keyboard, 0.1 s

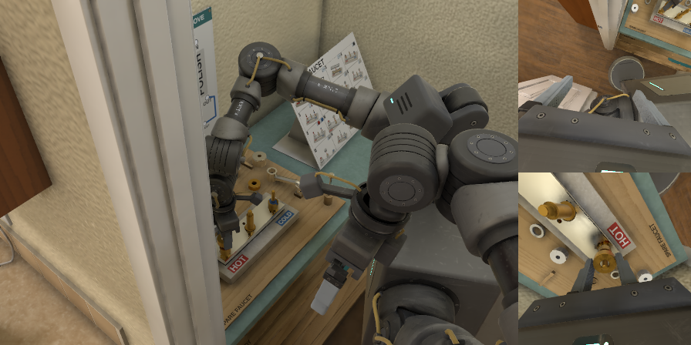R -93 1015 818, 0 100 0, 39 0 -92, 39. L 109 575 400, -21 98 2, 55 10 83, 110. Base. Camera 1129, 0 69 72, 100 0 0

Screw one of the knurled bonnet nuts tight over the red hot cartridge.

R> f3 x10
